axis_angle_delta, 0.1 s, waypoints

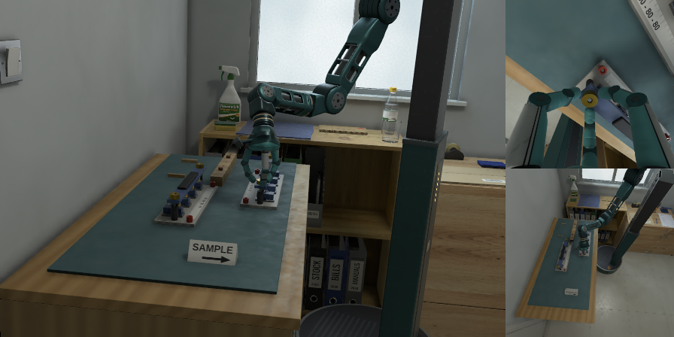R 265 445 946, 0 0 -100, 57 -82 0, 33, tips 0 -25 152, 21 12 152, -21 12 152. Base. Camera -368 1832 1409, 41 -87 -27, -90 -44 5

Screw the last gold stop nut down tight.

position: 0.1 0.0 0.0; rotation: 0.00 0.00 1.00 33.5; gripper: 3.4; thumb: 0.0 -0.1 0.0; index: 0.0 0.0 0.0; middle: -0.1 0.0 0.0
base: 0.0 0.0 0.0
